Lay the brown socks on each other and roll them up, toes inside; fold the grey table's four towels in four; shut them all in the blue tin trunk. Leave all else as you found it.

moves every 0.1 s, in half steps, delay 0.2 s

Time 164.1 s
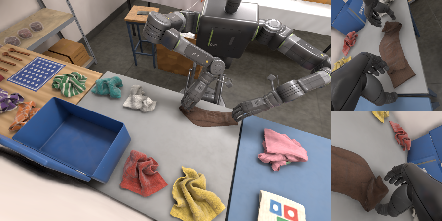C557 R531663374477597513452501412060t515509624i521584626m504584625r487585622l473586610e485584414 L593662355500600500600500501055t514488625i521418625m504418626r487418622l472415609e685621389

R495488510487470482500
R494490508487470482500e441506548
R492490507488470484500e445506550
R494490508487470485500
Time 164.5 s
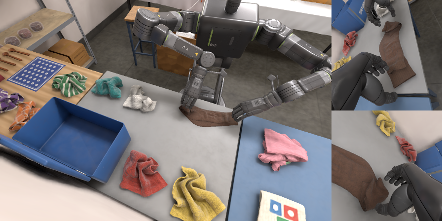C557 R531661375486599502469498405060t515509624i521584626m504584625r487585622l473586610e476585421 L593662355500600500600500501055t514488625i521418625m504418626r487418622l472415609e685621389

R494490508488470486500
R494494508489468491500
R495496507491466492500
R497498508492464494500
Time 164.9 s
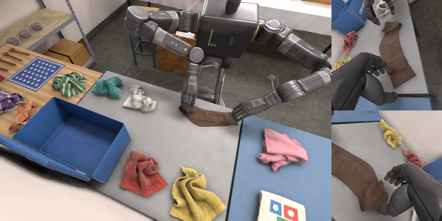C557 R530659376497600492490492401060t515509624i521584626m504584625r487585622l473586610e465587431 L593662355500600500600500501055t514488625i521418625m504418626r487418622l472415609e685621389

R495498507492464497500
R495498507492464497500e474512543
R497498505492466497500e476510539
R497498505492466497500
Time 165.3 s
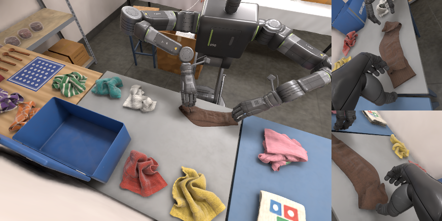C557 R529659377504599486518485403060t515509624i521584626m504584625r487585622l473586610e455592443 L593662355500600500600500501055t514488625i521418625m504418626r487418622l472415609e685621389

R495500507493464498500
R494500505493464498500
R495498504493464498500
R497498505493466498500e488504526
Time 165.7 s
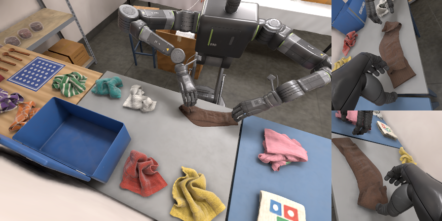C557 R529659377508598483538481410060t515509624i521584626m504584625r487585622l473586610e452593448 L593662355500600500600500501055t514488625i521418625m504418626r487418622l472415609e685620389

R498498504493470498500e492510518
R498498504495476497500
R498496501496484498500e495500510
R500498503497492500500
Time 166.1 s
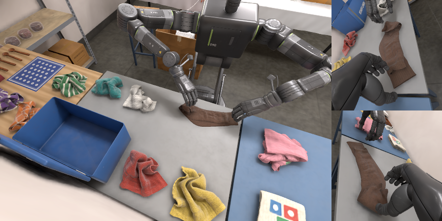C557 R528659378514597481557476421060t515509624i521584626m504584625r487585622l473586610e450594453 L593662355500600500600500501055t514488625i521418625m504418626r487418622l472415609e684621389

hold
hold
hold
hold
hold
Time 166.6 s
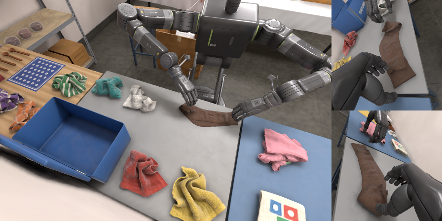C557 R528659378516597480561475425060t515509624i521584626m504584625r487585622l473586610e450595455 L593662355500600500600500501055t514488625i521418625m504418626r487418622l472415609e685621389

hold
R501498502
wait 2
R500502503499500498500t500506500i500496500m500495500r500495500l500496500
R498506504497498497500
R497512508495498494500i500495500m500495500r500495500l500497500
R495518512492496494500t500504500i500495500m500495500r500495500l500497500
R495524515491496492500t501500500i500499500m501500500l500496500
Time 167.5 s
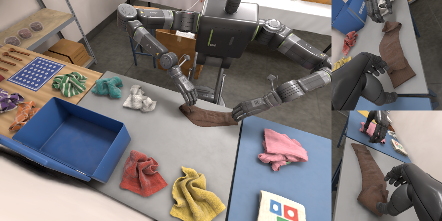C557 R528660378517596479561473426051t515514625i521580626m504580625r487581622l473583610e449597456 L593662355500600500600500501055t514488625i521418625m504418626r487418622l472415609e685621389

R493524514489496491500t501508499i500496499m500498500
R493524514489496491500t500501500i500498500l500500499
R495522512492496494500t500504500i500497500l500499500
R498520510495498497500t499499500i500500501
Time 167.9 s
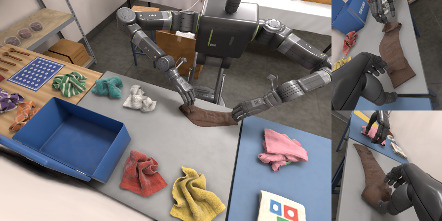C557 R527665380523594474561466429045t515517624i521577625m504578625r487577622l473579610e447602459 L593662355500600500600500501055t514488625i521418625m504418626r487418622l472415609e685621389

R500518506496498498500
R498518504i500501500
R500514503t500499500
R501514502
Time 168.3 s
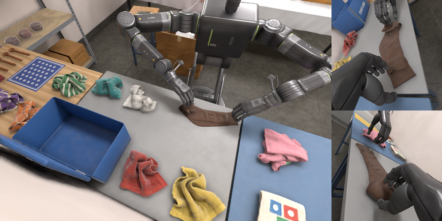C557 R526670382526592470562460432042t515519624i521575626m504576625r487577622l473578610e445609463 L593662355500600500600500501055t514488625i521418625m504418626r487418622l472415609e685621389

R501514502
R500510500
hold
R501500502
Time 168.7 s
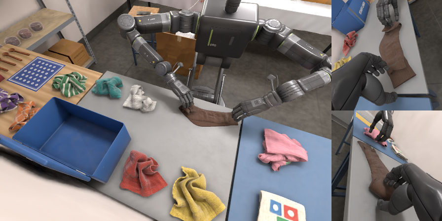C557 R526673382526592470562460432042t515518624i521576626m504576625r487577622l473578610e445611462 L593662355500600500600500501055t514488625i521418625m504418626r487418622l472415609e685621389

hold
hold
hold
R501498502499500498500t500501500i500498500r500495500l500496500
R503500500497500497500t500506500i500496500m500499500r500493500l500494500
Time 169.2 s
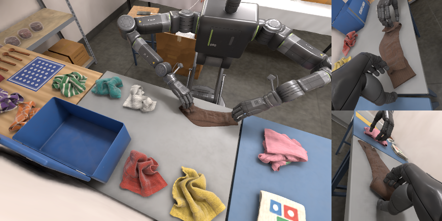C557 R526673382526592470562460432042t515518624i521576626m504576625r487577622l473578610e445612462 L592662355500600500600500501055t514488625i521418625m504418626r487418622l472415609e685621389

R502500499496500495500t500504500i500496500m500495500r500496499l500498500
R502500499496500495500t500503500m500498500r500496499l500496500
R502498499493500495500i500497500m500499500r500499500l500499500
R503500500492500494500t500504500i500495500m500495500r500497500l500496500
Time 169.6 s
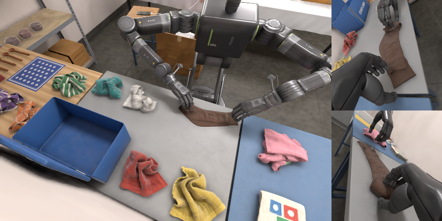C557 R527674381529590468561457433035t515522624i521572626m504573625r487570621l473573610e445614463 L592662355500600500600500501055t514488625i521418625m504418626r487418622l472415609e685621389

R501500502492500494500m500495500
R501500502492500494500t500504500i500495500m500495500r500496500l500496500
R502500499491500492500t500504500m500496500
R502502499489500491500t500503499i500497499m500499500r500494500l500494500
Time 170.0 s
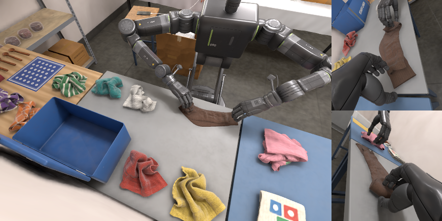C557 R527674381533587464559451435026t515526624i521566626m504568625r487567621l473569610e445619466 L592662355500600500600500501055t514488625i521418625m504418626r487418622l472415609e685621389

R501500502488500489500t501508498i500495498m500498499r500494500l500494500
R501500502487500488500t501511497i500493498m500497499
R501500502485500486500
R500502500485500486500t500505499
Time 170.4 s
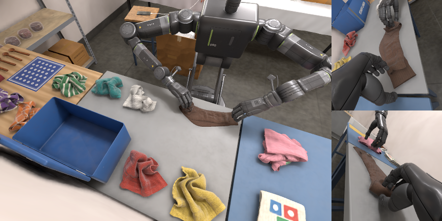C557 R528674380539581457555442440014t516534623i521561624m504565624r487560622l473563610e445627470 L593662355500600500600500501055t514488625i521418625m504418626r487418622l472415609e685621389

R498502501489500491500m500499500r500499500l499498500
Rt500503500i499497500m500499500r500498500
Rm500498500
Rt501504499i500496499r500498500l500498500
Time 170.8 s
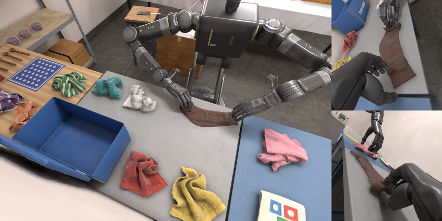C557 R527674380544575451551434444009t515537622i521559624m504563624r487559622l472561610e446634474 L592662355500600500600500501055t514488625i521418625m504418626r487418622l472415609e685621389

Rt501505499i500495499m500497500r500498500
Rr500498500l500498500
Rr500498500
Rt501506498i500495498m500498499r500498500l500498500
Rr500498500
Ri500495499m500498500
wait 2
Rt501506498i499494498m500498499r500499500l500499500
hold
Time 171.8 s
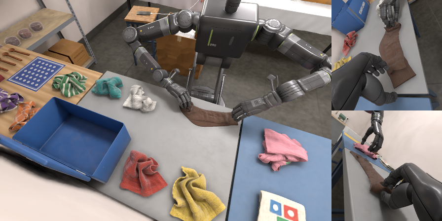C557 R528674380544575451551434444005t515538623i521557625m504559625r487555622l472556610e447634474 L592662355500600500600500501055t514488625i521418625m504418626r487418622l472415609e684621389

Rm500498499
R501498502501500502500t501507498
R503496500503500503500
R504492499505500506500
R506490498512498511500
R506488498515498514500r500499500
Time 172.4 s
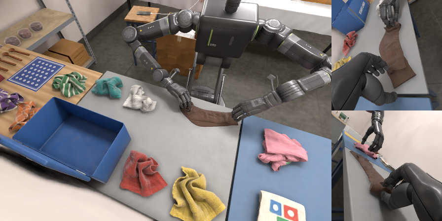C557 R528674380543577453552436443005t515538623i521557625m504559625r487554622l472556610e446632473 L592662355500600500600500501055t514488625i521418625m504418626r487418622l472415609e684621389

R505486496517498517500
R506488498518496518500
R506486495518496518500
R508486493520496520500e514412443
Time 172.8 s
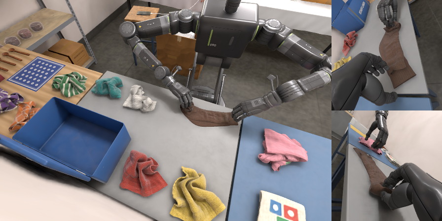C557 R528672379536585461558447438005t515538623i521557625m504559625r487554622l472556610e445622466 L592662355500600500600500501055t514488625i521418625m504418626r487418622l472415609e684621389

R508486493521496521500l500499500
R508488493521498521500
R508490493521498521500e537412442 Le499500498
R508490493520496520500e544416447
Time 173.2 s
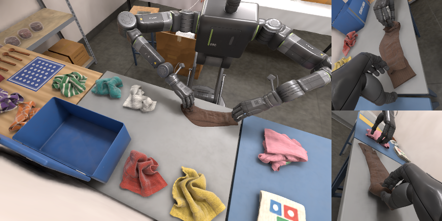C557 R529671378524594475566465434005t515538623i521557625m504559624r487554622l472555610e448604455 L592662355500600500600500501055t514488625i521418625m504418626r487418622l472415609e684620389

R508488493520496520500e546424450 Le500500500
R509490492520498520500e543442455
R512486492520498520500e534468460
R512494495520496520500e526494462
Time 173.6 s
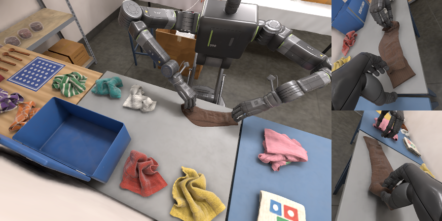C557 R530669377511599489571485431005t515538623i521557625m504559624r487554622l472555610e456588444 L593662355500600500600500501055t514488625i521418625m504418626r487418622l472415609e685621389

R510492494520496520500e522502465
R510496494520496520500e526502462
R512496492518496521500e526508459
R513494491518496521500
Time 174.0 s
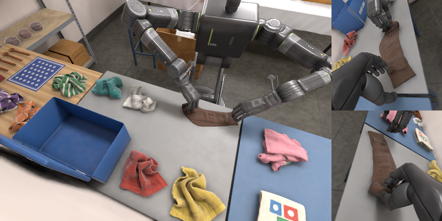C557 R532668376497600503574504432004t515538623i521557625m504559624r487554622l472555610e462583437 L593663355500600500600500501055t514488625i521418625m504418626r487418622l472415609e684620389

R512496492518496521500
R511498491518496521500
R512496490518496521500
R511496491518498521500
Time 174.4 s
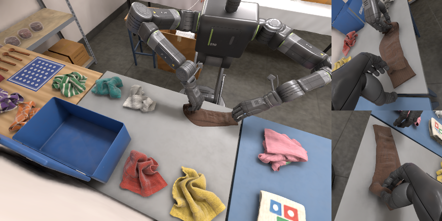C557 R534668374479596517573527437004t515538623i520557625m504559624r487554622l472555610e471583426 L593662355500600500600500501055t514488625i521418625m504418626r487418622l472415609e685620389

R512498492517496523500
R512500492515496521500
R512502492515496521500
R512504490518496521500
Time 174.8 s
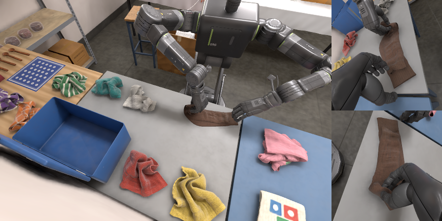C557 R535667373466590527570543443004t515539623i520557625m504559624r487554622l472555610e479581420 L593662355500600500600500501055t514488625i521418625m504418626r487418622l472415609e685620389

R512504490517496523500
R512506490517496523500
R512506492517494523500e555528463
R512506492515494521500m501498500e547540465
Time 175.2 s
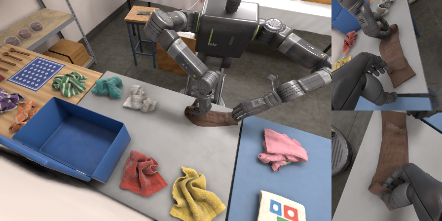C557 R538668371450578537562562452004t515539623i520556625m504559624r487554622l472555610e493583411 L593662355500600500600500501055t514488625i521418625m504418626r487418622l472415609e685620389

R512506492515496521500e542546469
R512504492514496519500e545542472
R509504495510496515500e534538478
R503502497506498510500r500499500e524528485
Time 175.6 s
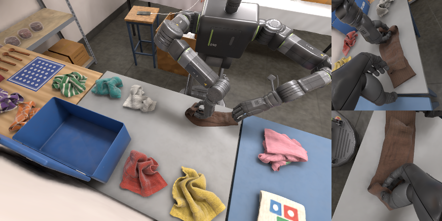C557 R540669369440567543554574461004t515539623i520556625m504558625r487554622l472555610e500589406 L593662355500600500600500501055t514488625i521418625m504418626r487418622l472415609e685620389

R500500500
R498498501501500502500t501507498i500495498
R500498503
hold
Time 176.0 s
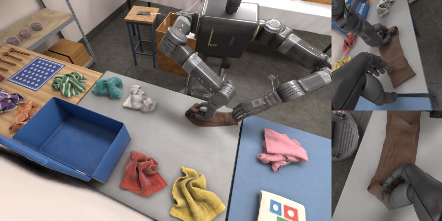C557 R541670368435561545550579465003t515539623i521556625m505558625r487553622l472555610e505594403 L593662355500600500600500501055t514488625i521418625m504418626r487418622l472415609e685621389

hold
Ri500494499
hold
R497498503m500498499l500499500
Rt501508498m500497499r500499500
Ri499494498
R498498501
Rl500499500
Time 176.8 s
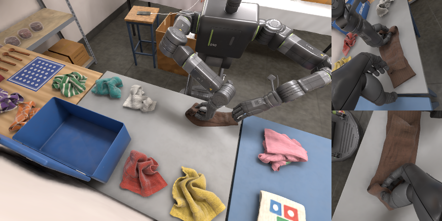C557 R540670368435561545550579465003t515539623i521556626m504557625r487552622l473554610e505594403 L593662355500600500600500501055t514488625i521418625m504418626r487418622l472415609e685621389

Rt501509497i500493497m500497499r500499500
hold
Ri500493498
hold
R501500502
R504502499500498500500
R507502496501496502500l500499500
R512502495501496502500
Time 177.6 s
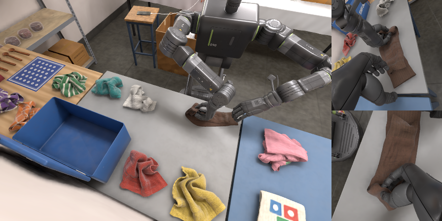C557 R541670368435561545550579465002t515539624i522555626m504557625r487551622l473553610e505595403 L593662355500600500600500501055t514488625i521418625m504418626r487418622l472415609e685621389

R513504494501496502500
R512504495501496502500
R510504497503496503500
R507502496501496502500
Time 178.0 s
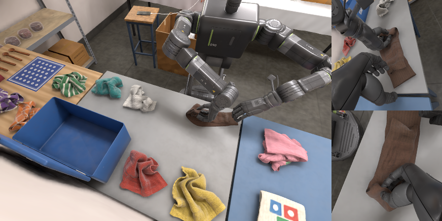C557 R544671367433560544550580468002t515539624i522555626m504557625r487551622l473552610e509597401 L593662355500600500600500501055t514488625i521418625m504418626r487418622l472415609e685621389

R506502498
R503500500498498501500
hold
R498498501500500500500
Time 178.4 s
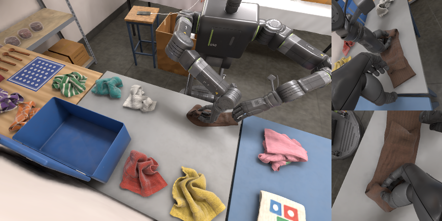C557 R545672366431559543550581469002t515539624i522555626m504557625r487551622l473552610e512598401 L593662355500600500600500501055t514488625i521418625m504418626r487418622l472415609e685621389

R498496501
hold
hold
hold
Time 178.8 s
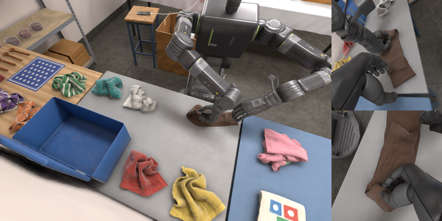C557 R545672366431558543550581469002t515539624i522555626m504557625r487551622l473552610e512598401 L593662355500600500600500501055t514488625i521418625m504418626r487418622l472415609e685621389

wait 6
R497498503
R497496503t500506498i499496498m500499500r500502500l499503500
R495494504t500498500i499502499m500503500r500508500l500506500
R495492504t500492501i500508500m500507501r501509499l500512500
Rt500491501i500508500m500507500r501508499l500509500
R498494504t500492500i500506500r500507500l500507500
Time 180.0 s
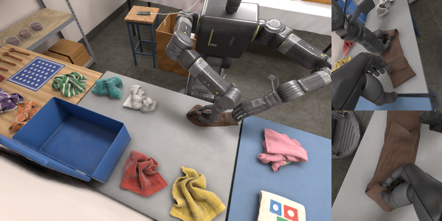C557 R545671366431558543550581469004t515538624i521556625m504558625r487554622l472555609e512597401 L593662355500600500600500501055t514488625i521418625m504418626r487418622l472415609e685621389

R498496504t500497500l500504500
hold
hold
R500498500
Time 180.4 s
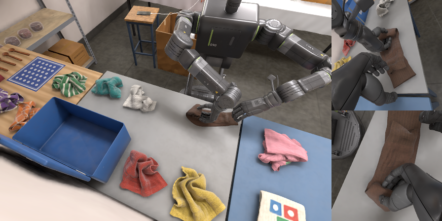C557 R544671366431558543550581469021t515529624i521564625m504565625r488564622l473567610e511597401 L593662355500600500600500501055t514488625i521418625m504418626r487418622l472415609e685621389

R503498500
R506496498
R510496497
R512496495e513516494
R513496494e512520495
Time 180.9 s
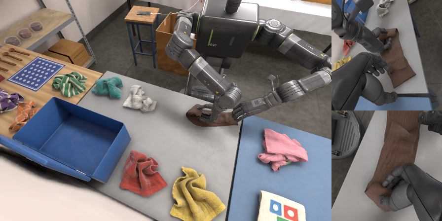C557 R545670365431558543550581469021t515529624i521565625m504565625r487564622l473567610e512597401 L593662355500600500600500501055t514488625i521418625m504418626r487418622l472415609e685621389

R512494492499500498500e507518496
R510490494496500495500t500497500i500503500m500503500r500504500l500503500e500508500
R507484496492500488500t500491500i500509500m500509500r500509500l500509500e480500504
R504476499487500482500t500486500i500514500m500513500r500514500l500513500
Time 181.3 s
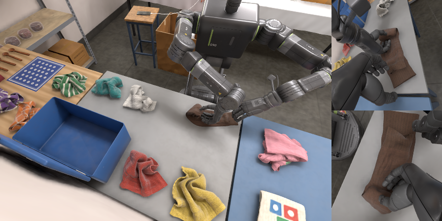C557 R548670364432559543550581469021t515529624i521565625m504565625r487565622l473567610e514600400 L593662355500600500600500501055t514488625i521418625m504418626r487418622l472415609e685621389

R503470500485500476500t500484500i500516500m500516500r500515500l500515500
R502468499483500475500r500511500l500509500
R498470501482500473500l500506499
R498474504482500470500
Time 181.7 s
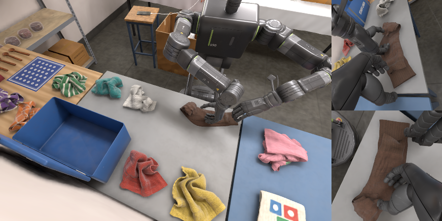C557 R550666363439569538559572463048t515516624i521579625m504579625r487579622l473581610e507598401 L593662355500600500600500501055t514488625i521418625m504418626r487418622l472415609e685621389

R492478507482500470500t500499500
R488484508482500470500e435496529
R487488509481500472500e434502533
R486490512484500472500
